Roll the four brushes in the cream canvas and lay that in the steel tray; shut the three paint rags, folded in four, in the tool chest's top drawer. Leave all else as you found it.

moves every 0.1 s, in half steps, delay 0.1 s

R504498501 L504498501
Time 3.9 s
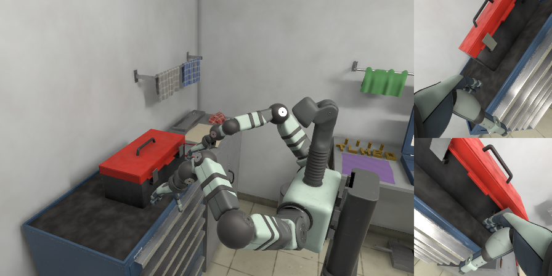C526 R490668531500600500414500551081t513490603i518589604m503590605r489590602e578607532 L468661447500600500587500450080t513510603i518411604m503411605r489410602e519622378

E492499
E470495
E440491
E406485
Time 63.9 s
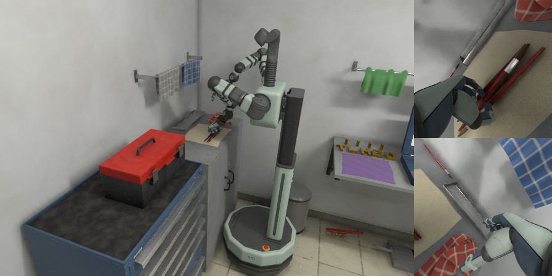C526 R524660737500600500407500535081t513490603i518589604m503590605r489590602e598582760 L513705684499600500593500463013t515480591i516446589m506463556r492466550e513606647

Li497491503m500500505
Lt500499500m500500503r500500503
Lt500499500m500500502
hold
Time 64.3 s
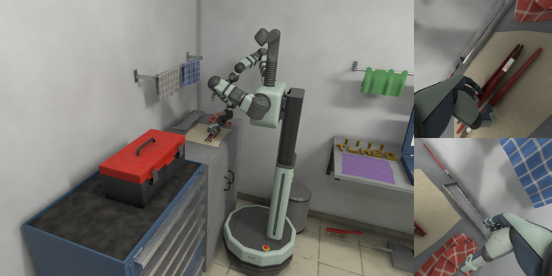C526 R524660737500600500407500536081t513490603i518589604m503590605r489590602e598582760 L514705684499600500593501463016t514480591i514438591m506464561r492467555e513606647

Li499500502
hold
Li499501501
L500498496i499501501
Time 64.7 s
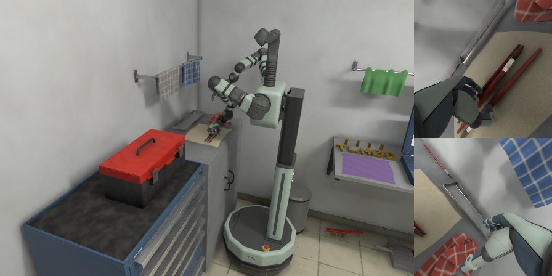C526 R524660737500600500407500535081t513490603i518589604m503590605r489590602e598582759 L514705684499600500593501463014t514479591i514440592m506464562r492467555e513606647

L500492496i499501501
L496482495
L491472495i500502499
L477470490
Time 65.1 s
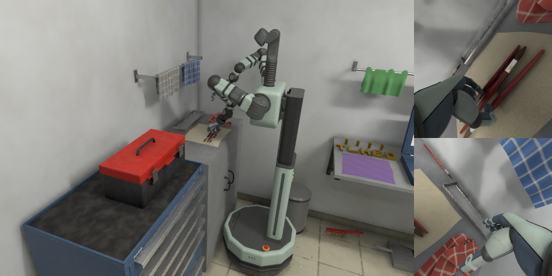C526 R523660737500600500407500535081t513490603i518589604m503590605r489590602e598582760 L512702684500600500593500463014t514479591i514441593m506464562r492466555e513603645

L458472486
L436476484i500501499
L422480481
L413484481
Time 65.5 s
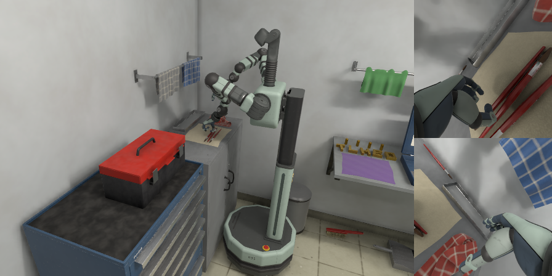C526 R523660737500600500407500535081t513490603i518589604m503590605r489590602e598582760 L499697681500600500593500463013t514479591i514442592m506464562r492466555e507598633

L414486482
L412492485503500501500
L412496490503500503500e475516454
L411502492501500504500e480522465
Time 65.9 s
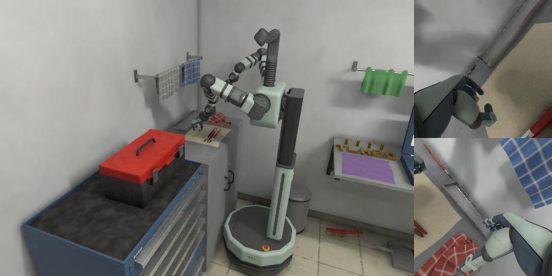C526 R524660737500600500407500535081t513490603i518589604m503590605r489590602e599582760 L482695678499600500593501463013t514479591i514442591m506464562r492466555e503597624

L411504492501498504500e484522476
L412502494502498506500e486522482
L412502494
L412504494501500504500
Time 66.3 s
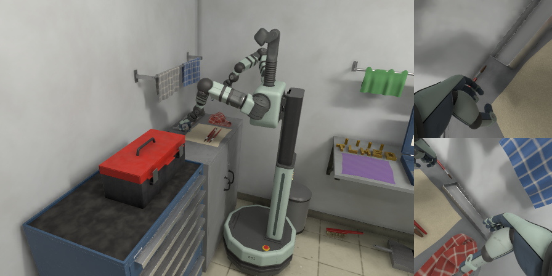C526 R523660737500600500407500535081t513490603i518589604m503590605r489590602e599582760 L460696677496600501593504464013t514479591i514442591m506464562r492466555e499603617

L412504494502498506500
L412502494
L412502494501498504500
L421506495501500504500
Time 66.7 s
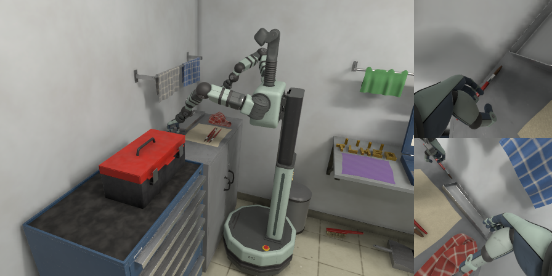C526 R523660737500600500407500536081t513490603i518589604m503590605r489590602e599582760 L440697676493600502593507465013t514479591i514442591m506464562r492466555e497609618

L434512496501500504500
L450518498
L467524502
L477522502
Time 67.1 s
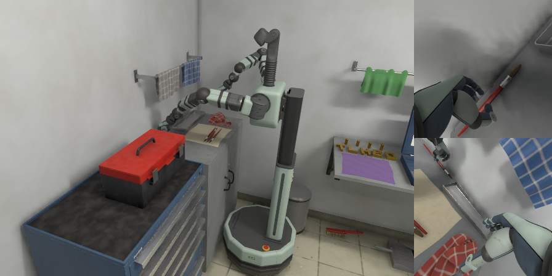C526 R523660737500600500407500535081t513490603i518589604m503590605r489590602e599582760 L428701676492600502593508465013t514479591i514442591m506464562r492466555e497617622

L486516501
L491508499
hold
hold
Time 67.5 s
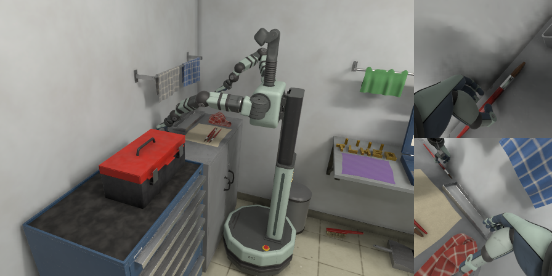C526 R524660737500600500407500535081t513490603i518589604m503590605r489590602e599582760 L426703676492600502593508465012t514479591i514443591m506464562r492466555e497621624

Li500499500
L501500497
L501504497i500498501
L499508498500500496500
L499512498498500494500
